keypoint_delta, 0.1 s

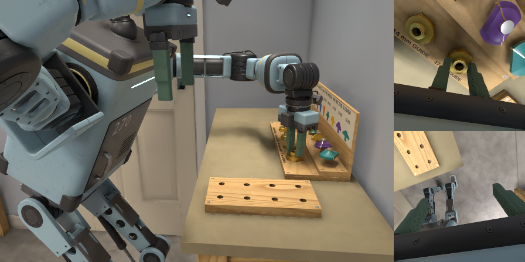R -35 96 501, 1 100 -1, -25 -1 -97, 110. L 267 352 805, 0 100 0, 38 0 -92, 29. Base. Camera 396, -1 33 94, 100 4 0

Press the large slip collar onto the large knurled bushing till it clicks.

L501496501
